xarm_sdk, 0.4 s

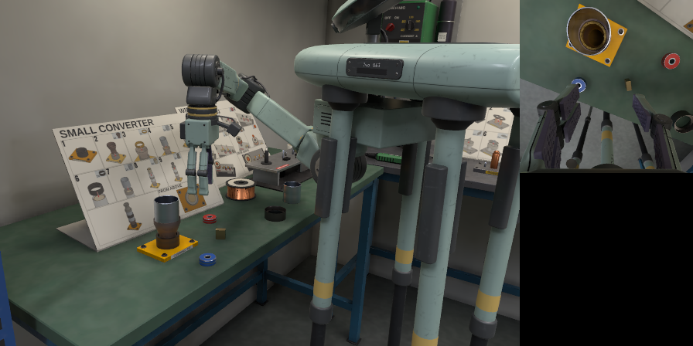R 304 350 162, 0 0 -100, 71 -71 0, 68. Base. Camera -492 767 449, 78 -56 -28, -58 -82 3
arm.set_servo_cartesian([303.9, 350.0, 162.4, 179.8, 0.1, 44.9])
arm.set_gripper_position(482)
base.move(0.0, 0.0, 0.0)

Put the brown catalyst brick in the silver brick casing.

arm.set_servo_cartesian([304.3, 349.7, 162.4, 179.9, 0.1, 44.9])
base.move(-10.7, -74.0, 2.9)
